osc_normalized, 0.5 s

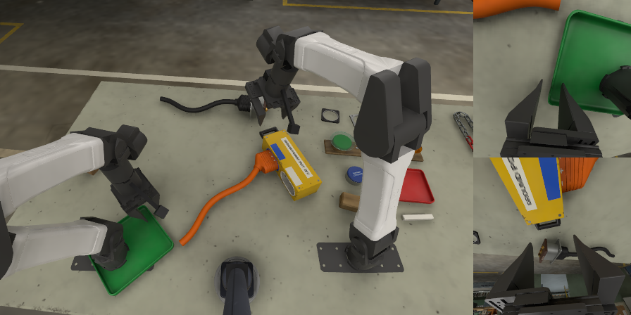R 420 -102 109, 27 15 -95, -40 92 3, 75. L 160 226 20, -6 -6 -100, -68 73 0, 34. Camera -88 0 635, 58 0 -82, 1 -100 0

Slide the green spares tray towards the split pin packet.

[0.000, 0.000, 0.000, 0.000, 0.000, 0.000, -1.00, -0.001, 0.002, -0.021, -0.001, 0.000, -0.003, 0.38]
